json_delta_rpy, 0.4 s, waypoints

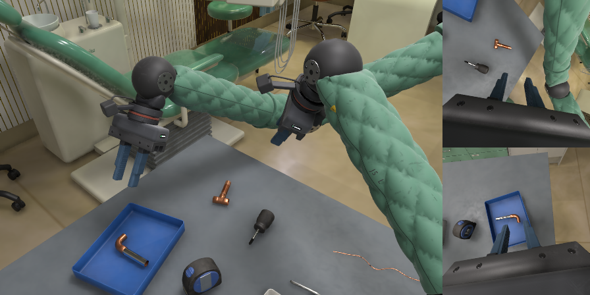R 1046 -103 156, 42 41 -81, 73 -68 3, 30. L 725 -90 223, 18 -47 -87, -51 -79 33, 36. Camera 968 490 663, -16 -77 -61, -98 22 -2

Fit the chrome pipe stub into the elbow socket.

{"right": {"position": {"x": -1.3, "y": -2.5, "z": 5.6}, "rotation": {"roll": 0.0, "pitch": 0.1, "yaw": 0.1}}, "left": {"position": {"x": 0.2, "y": 0.1, "z": 0.0}}}
